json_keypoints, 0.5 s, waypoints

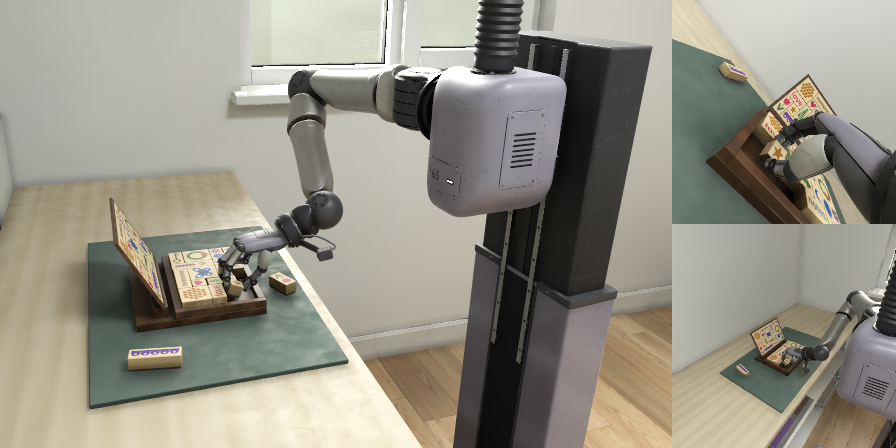R 406 -194 50, 44 -4 -90, 89 -6 44, 22, tips 13 22 105, 20 57 105, 5 56 106, -9 35 49. Base. Camera 702 812 580, -41 -84 -37, -90 43 3
{"arm": {"points": [352.9, -188.8, 157.8, 387.1, -192.7, 40.9, 424.7, -195.2, 59.6], "thumb": [12.7, 22.0, 104.5], "index": [19.8, 57.0, 105.0], "middle": [5.5, 56.3, 105.5], "ring": [-8.6, 34.9, 48.8]}, "base": [0.0, 0.0, 0.000]}

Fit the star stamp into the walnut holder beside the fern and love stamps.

{"arm": {"points": [352.7, -188.7, 157.5, 381.5, -192.3, 38.0, 429.8, -195.4, 61.9], "thumb": [13.1, 16.5, 104.7], "index": [19.8, 62.4, 105.2], "middle": [5.5, 62.9, 105.7], "ring": [-8.6, 34.4, 51.8]}, "base": [-0.3, -0.1, 0.000]}
